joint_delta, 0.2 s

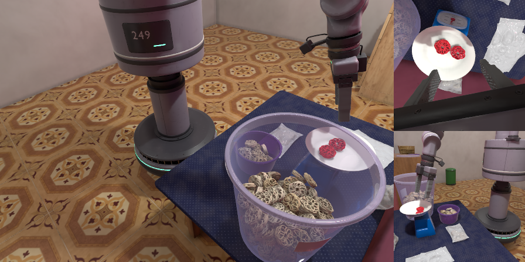R joints -57 77 65 -9 25 163, 384 528 272, 17 22 -96, -93 35 -8, 80. Torso joints 60. Camera 899 174 654, -76 -5 -65, -1 100 -7

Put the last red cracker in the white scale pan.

R491449561495496515500
